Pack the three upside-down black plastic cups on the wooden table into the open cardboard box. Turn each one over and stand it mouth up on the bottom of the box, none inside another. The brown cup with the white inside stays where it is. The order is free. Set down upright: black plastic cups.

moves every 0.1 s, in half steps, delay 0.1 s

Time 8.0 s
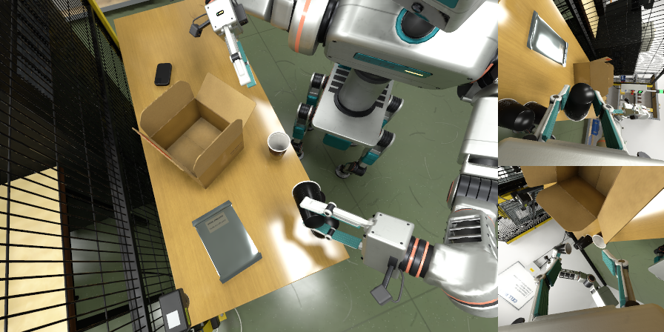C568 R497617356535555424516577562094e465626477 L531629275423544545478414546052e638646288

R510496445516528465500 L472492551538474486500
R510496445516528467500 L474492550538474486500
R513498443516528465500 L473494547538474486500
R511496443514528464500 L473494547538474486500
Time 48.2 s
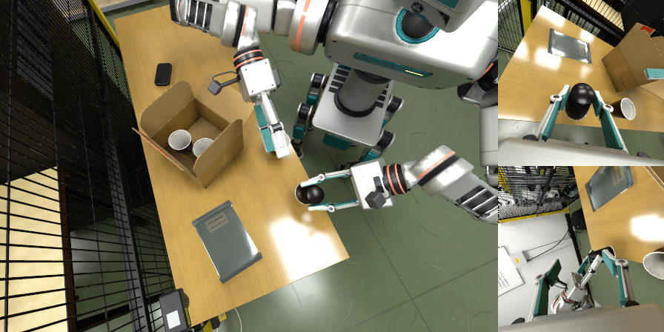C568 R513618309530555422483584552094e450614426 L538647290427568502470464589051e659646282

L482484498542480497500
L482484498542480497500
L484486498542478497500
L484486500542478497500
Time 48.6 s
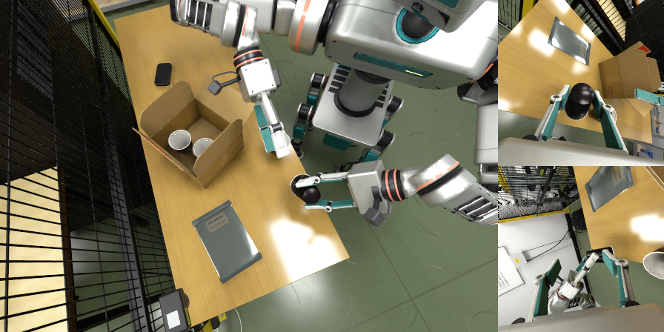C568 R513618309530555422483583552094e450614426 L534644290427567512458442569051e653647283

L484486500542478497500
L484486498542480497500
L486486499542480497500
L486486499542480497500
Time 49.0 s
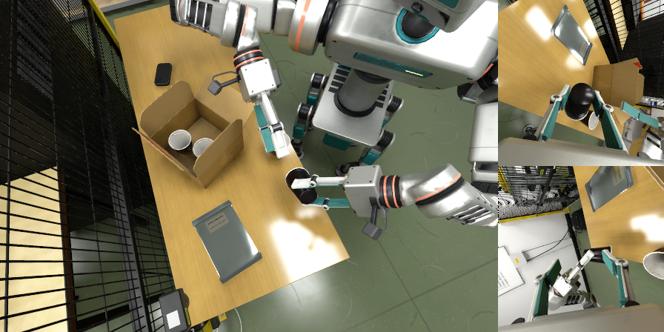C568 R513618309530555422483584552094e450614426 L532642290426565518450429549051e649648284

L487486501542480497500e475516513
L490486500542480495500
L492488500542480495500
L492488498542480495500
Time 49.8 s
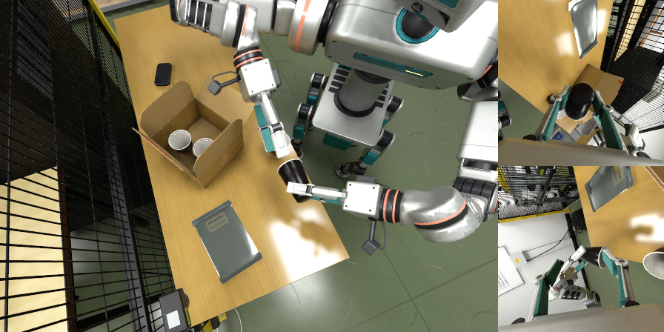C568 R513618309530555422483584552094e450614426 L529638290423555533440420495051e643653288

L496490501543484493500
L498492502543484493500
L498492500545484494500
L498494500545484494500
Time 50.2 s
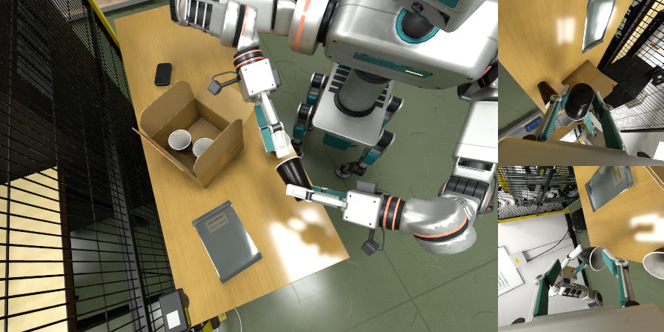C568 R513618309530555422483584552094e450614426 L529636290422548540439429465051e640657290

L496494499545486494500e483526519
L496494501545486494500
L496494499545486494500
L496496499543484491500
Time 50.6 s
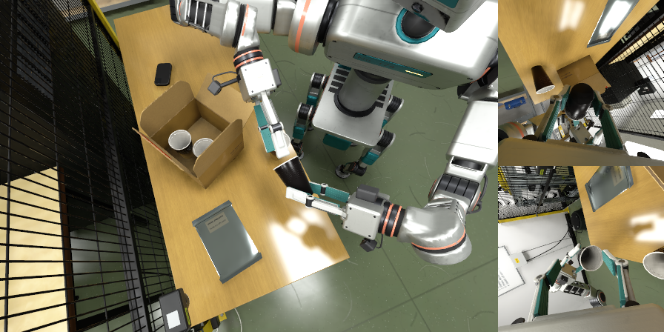C568 R513618309530555422483584552094e450614426 L528635290420540545440442445051e638660293

L496494499543484493500
L496494499541486493500
L496496501536488496500
L498496500528490496500
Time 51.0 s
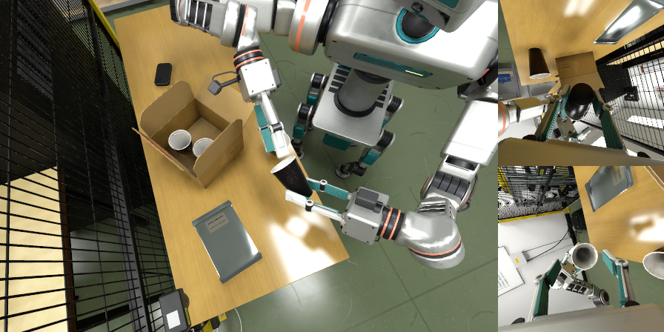C568 R513618309530555422483583552094e450614426 L527634290417532547444461427051e637664296

L498498500517494498500
L500498500
hold
hold
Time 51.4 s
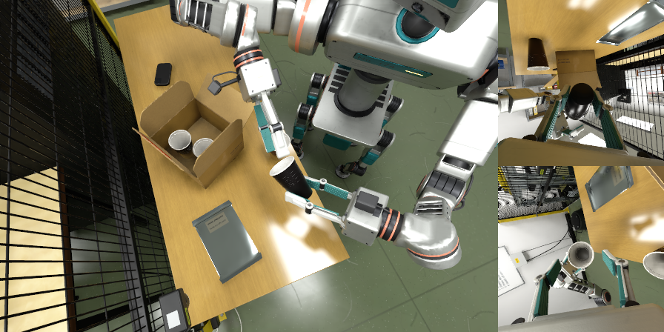C568 R513618309530555422483584552094e450614426 L527633290416528547446470421051e636667298

hold
R506510485
R511520470
R518528457
R518528455
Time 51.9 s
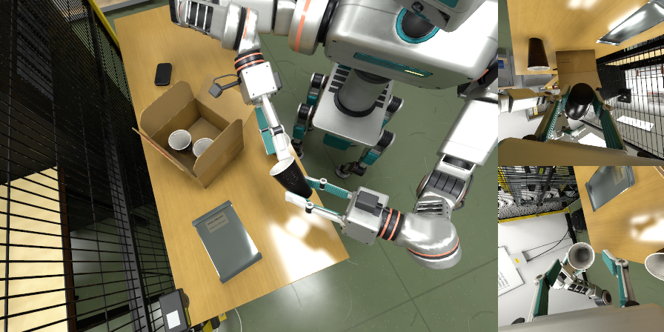C568 R513619307530555422483584552094e450614424 L527633290416528547446470421051e636667298

R515524462
R511520470
R506512481
R505506489
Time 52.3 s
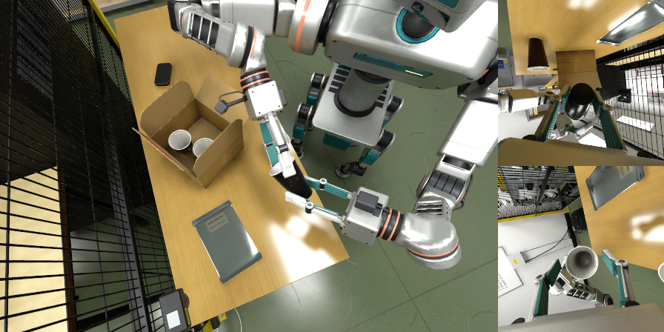C568 R516624300531555422483583553094e451614416 L527633290416528547446470422051e636667298

hold
hold
hold
R500500500500500500474
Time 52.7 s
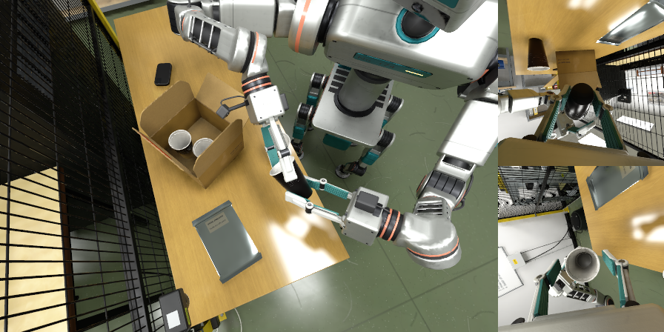C568 R517625299530555422483584552094e451614416 L527633290416528547446470422051e636667298

hold
hold
hold
hold
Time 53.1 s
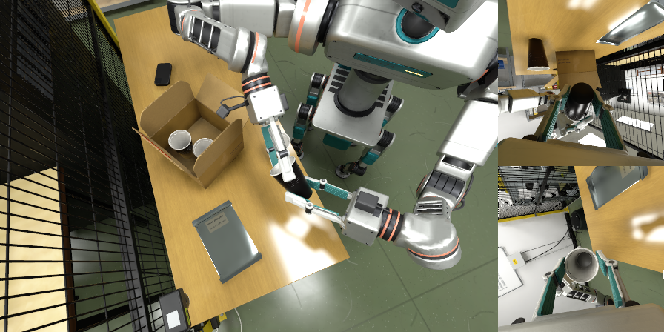C568 R517625299530555422483583553068e451614416 L527633290416528547446470421051e636667298

hold
L500500500500500498525
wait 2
L500500500500500500500
hold
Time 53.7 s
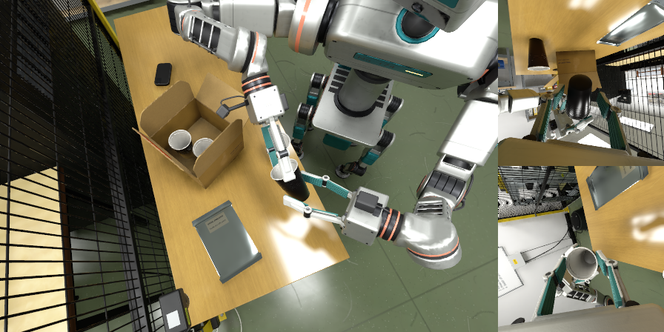C568 R517624299530555422483584552068e451614416 L527633290416529547446470421076e636667298

hold
R492494508 L507498495
R479482522502500502500 L521492488
R460466540501498506500 L540486478
R446452557501494513500e497494559 L554480469e531496482
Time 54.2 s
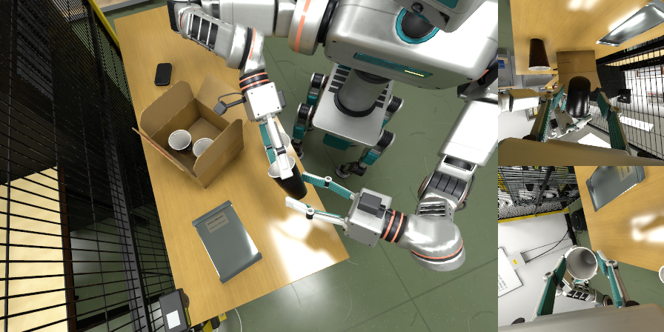C568 R515623301530555422483583553068e451614417 L529633288416529547446470421076e637667297

R431444568501490521500e497496565 L559480466
R425440575501486525500 L554482469
R421438576502484529500 L545484475
R420438580503484531500 L531488482
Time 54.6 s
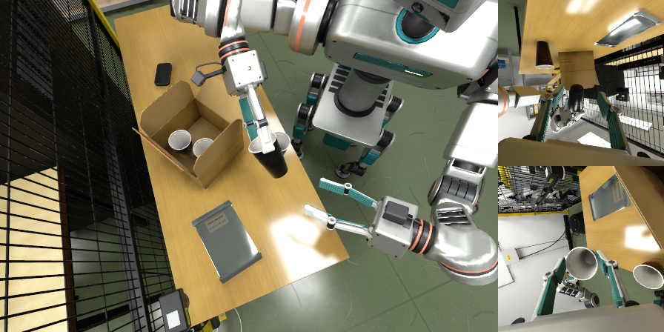C568 R501612314527559424467580551068e451612431 L540629283416529546446470421076e644665293

R418440580503484533500 L517494489
R416446581505484534500 L507498495
R415454583506482536500
R413464583510482539500e504494528
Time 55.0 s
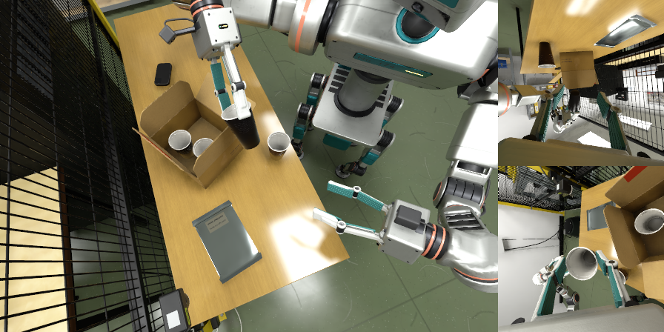C568 R486602329522566428447570548068e452610440 L542628281416529547446470421076e645665293

R414484579511482540500e505498524
R420510572516484538500e504502519
R429542562522486538500
R440570548526488537500
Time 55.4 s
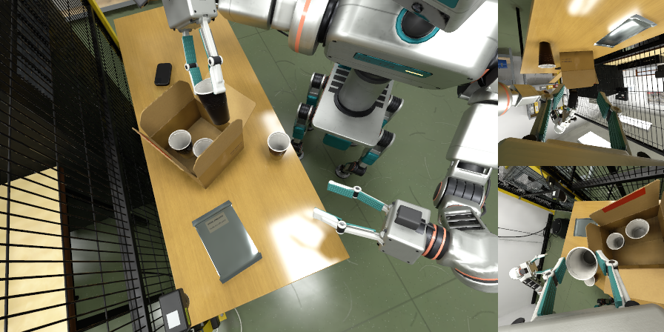C568 R472602342513575435428552546068e453610445 L542628281416529547446470421076e645665293

R451584534531490534500
R460584524532490532500
R468572515534490532500
R473558510532488532500
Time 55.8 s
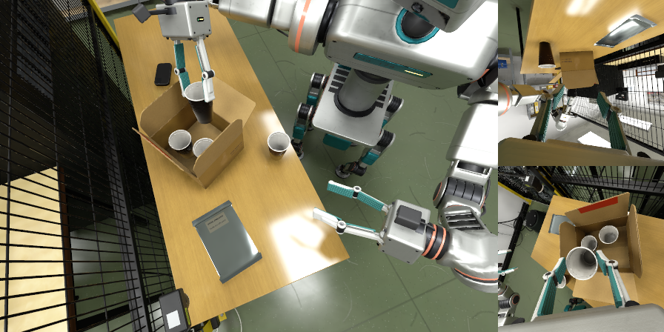C568 R465615346502585448418531547068e453611446 L542628281416529547446470421076e645665292

R480548508532488530500
R482540506531488527500
R485540505525490524500
R491544502515494516500
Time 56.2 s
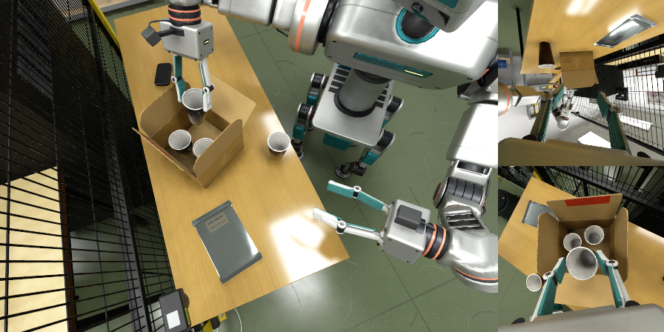C568 R461623348489593464411507544068e452608441 L542628281416529547446470421076e645665292

R496540501508498508500
hold
R500510500
hold
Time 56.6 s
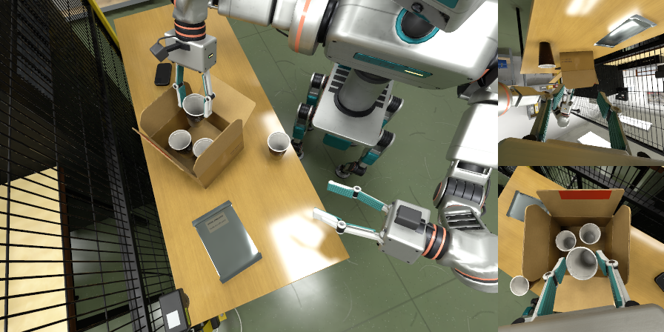C568 R460629348485594469410500543068e452608440 L542628281416529547446470421076e645665292

hold
hold
R500514498500502500500e496510499
R502528498500504500500e497516505
R504548499500510500500e498520510
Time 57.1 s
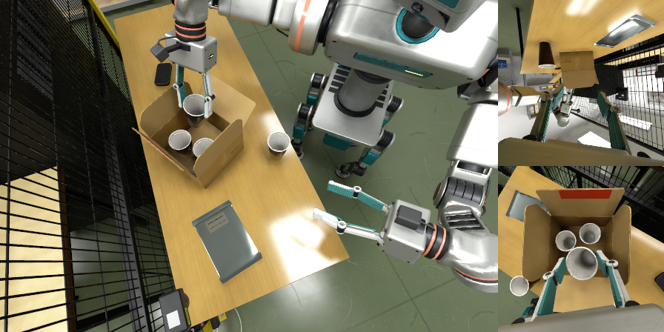C568 R460630348485594469410500544068e452609440 L542628281416529547446470421076e645665292

R506560499500512500500e500520510
R508568500500514500500e500522510
R509572498500514500500e500524510
R509566498498514500500e500522508
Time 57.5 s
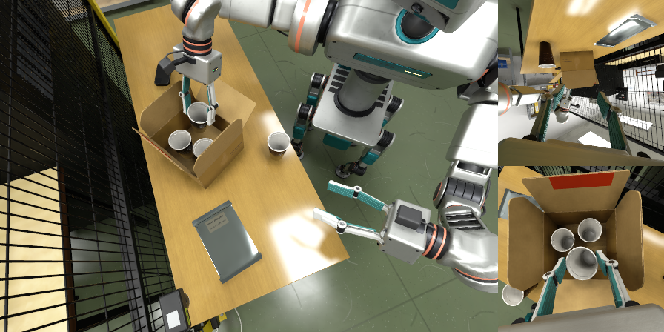C568 R461641348482594471413500550068e452613442 L542628281416529547446470421076e645665292

R508554500498512500500
R504540501497508495500
R502530498496504491500
R500518498491502484500
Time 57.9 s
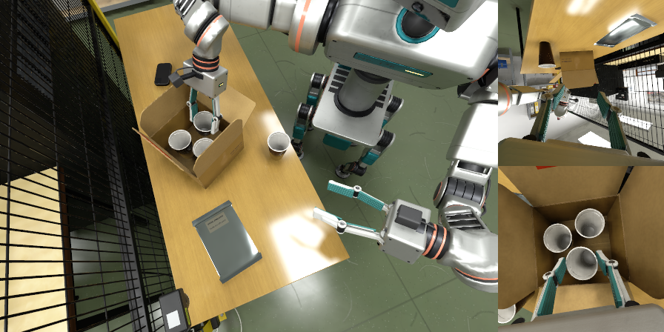C568 R463650347482594471417501556068e452616444 L542628281416529547446470421076e645665293

R500510500487502477500
R500508502483500474500
R500510502485500474500
R500508500488500481500
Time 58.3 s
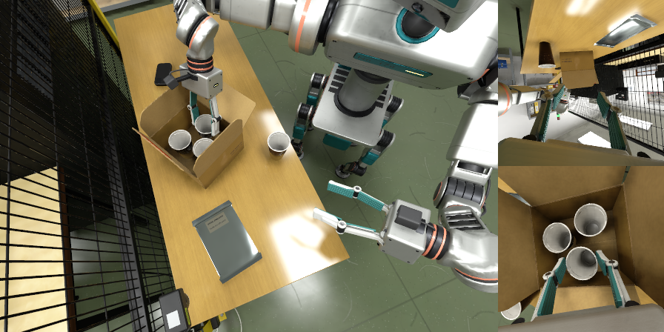C568 R463653347494593464419516556068e453619451 L542628281416529547446470421076e645665292

R500506500492500488500
hold
hold
hold
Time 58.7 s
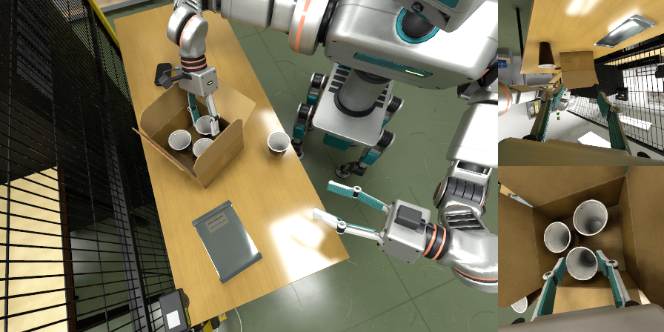C568 R463654348501592460420525555068e454620453 L542628281416529547446470421076e645665292

R500500500500500500520
hold
hold
hold
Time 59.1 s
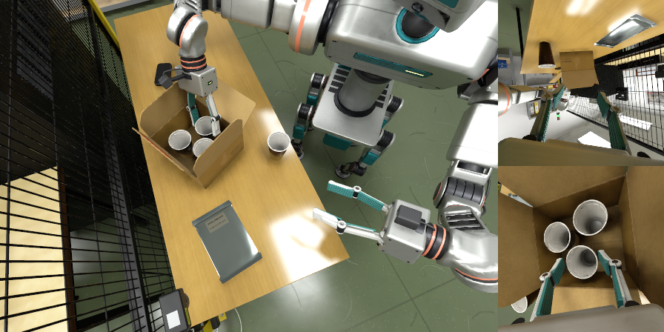C568 R463654348501592460420525555087e454620453 L542628281416529547446470421076e645665292

R500498500
R500486500
R498470500
R498450500
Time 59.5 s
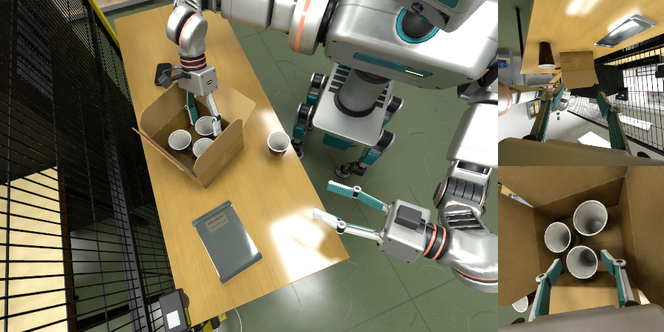C568 R463652347501592460420525555089e454619453 L542628281416529547446470421076e645665292

R504440501500500502500
R529444500500500508500
R551452501498500518500
R555448521490504524500
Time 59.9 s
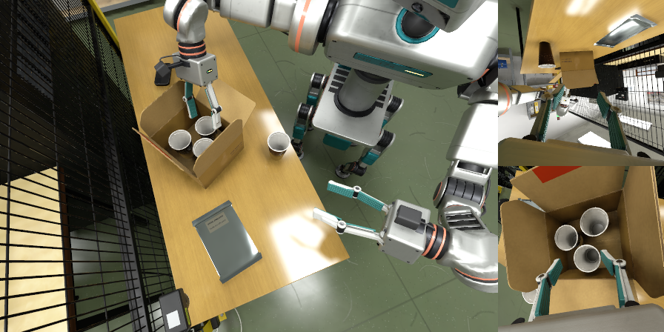C568 R465643348498592460419523555089e453617451 L542628281416529547446470421076e645665293

R537436545481508529500
R512418564475510527500
R493404566476512525500
R482394551478516526500
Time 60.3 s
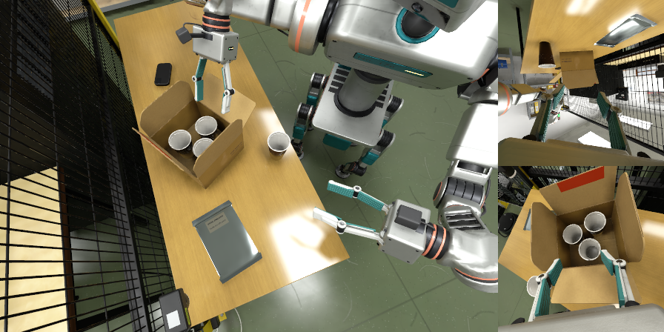C568 R471631355481584450419515557089e454617454 L542628281416529547446470421076e645665292

R476392532481518529500
R480406489487520530500
R488430454496518528500e484436410 L500500500
R495462433503516523500
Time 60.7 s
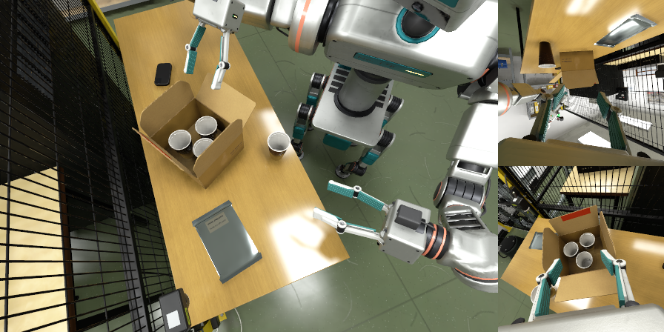C568 R467613359462574444423509564089e455615455 L542628281416529547446470421076e645665293

R500484438505512515500
R501496461
R502498484501504504500
R501500496
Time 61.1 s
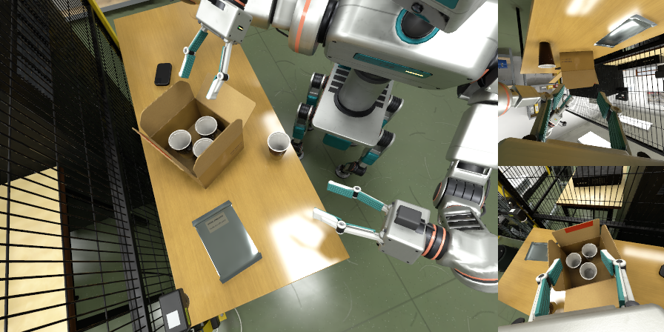C568 R467610350452571449428501569089e453605440 L542628281416529547446470421076e645665292

hold
hold
R500500500
hold
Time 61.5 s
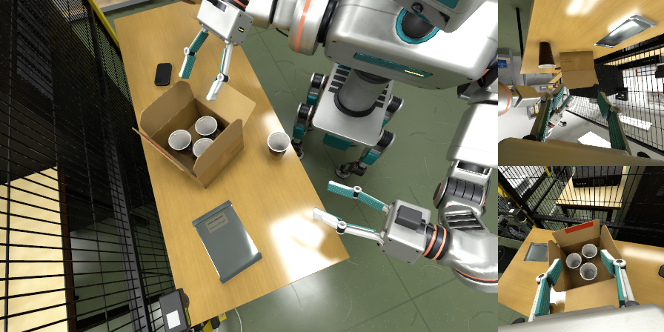C568 R467610349451571449428500569089e453605440 L542628281416529547446470421076e645665292

hold
hold
hold
hold
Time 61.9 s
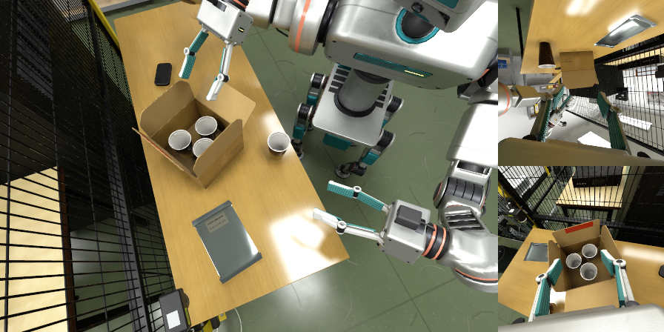C568 R467610349451571449428500569089e453605440 L542628281416529547446470421076e645665292

hold
hold
hold
hold
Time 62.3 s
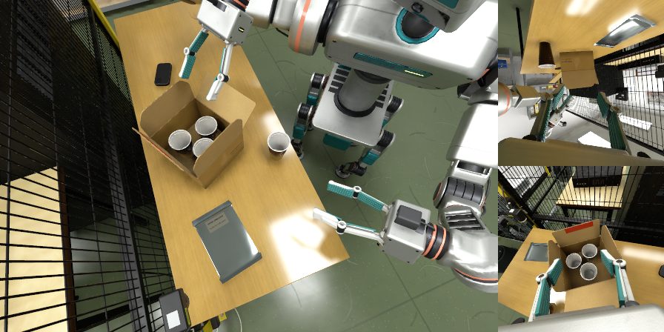C568 R467610349451571449428500569089e453605440 L542628281416529547446470421076e645665292

done
